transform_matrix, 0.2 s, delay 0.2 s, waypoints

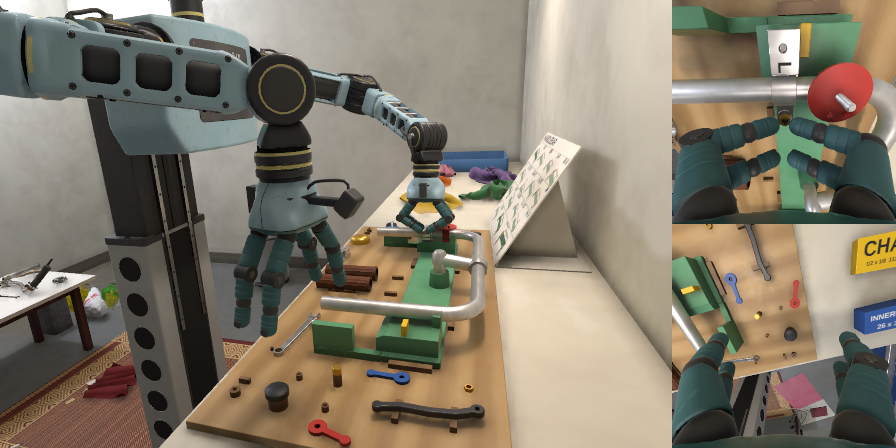R 397 -376 164, -1 0 -100, -26 -96 0, 112, tips 19 -66 131, 19 66 131, -19 66 131, -19 -66 131. L 488 149 75, -1 -12 -99, 100 -5 0, 8, tips 19 12 110, 19 -12 109, -19 -11 109, -19 11 109. Base. Camera 585 -776 364, -31 91 -26, 95 30 -6
right matrix: 0.965 -0.263 -0.007 0.397 -0.263 -0.965 0.002 -0.376 -0.007 0.000 -1.000 0.164; gripper: 0.112; thumb: 0.019 -0.066 0.131; index: 0.019 0.066 0.131; middle: -0.019 0.066 0.131; ring: -0.019 -0.066 0.131
left matrix: 0.045 0.999 -0.009 0.488 0.992 -0.046 -0.120 0.149 -0.120 -0.003 -0.993 0.075; gripper: 0.008; thumb: 0.019 0.012 0.110; index: 0.019 -0.012 0.109; middle: -0.019 -0.011 0.109; ring: -0.019 0.011 0.109
base: 0.000 0.000 0.000

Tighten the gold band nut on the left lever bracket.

right matrix: 0.964 -0.266 -0.009 0.397 -0.266 -0.964 0.001 -0.377 -0.009 0.002 -1.000 0.165
left matrix: 0.046 0.999 -0.008 0.487 0.992 -0.047 -0.119 0.150 -0.120 -0.003 -0.993 0.074; gripper: 0.001; thumb: 0.019 0.006 0.109; index: 0.019 -0.007 0.108; middle: -0.019 -0.006 0.109; ring: -0.019 0.006 0.109
